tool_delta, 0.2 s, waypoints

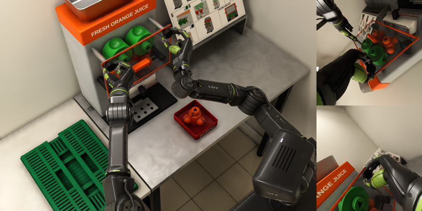R 19 900 996, -62 -1 78, 76 -24 60, 26, tips 16 27 124, 24 67 125, 5 67 125, -10 42 56, -22 42 51. L -181 899 835, -63 0 78, -77 -18 -62, 26, tips 15 -27 124, 24 -69 125, 6 -68 125, -10 -42 56, -22 -41 51. Base. Camera 1305, -2 80 60, 100 2 0

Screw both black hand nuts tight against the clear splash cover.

R501500498500499547485t502517495i498492497m500493498r500500500l500500500 L500500500500501546485t499483496i499509498m501507497r500500500l501501500 B500500500
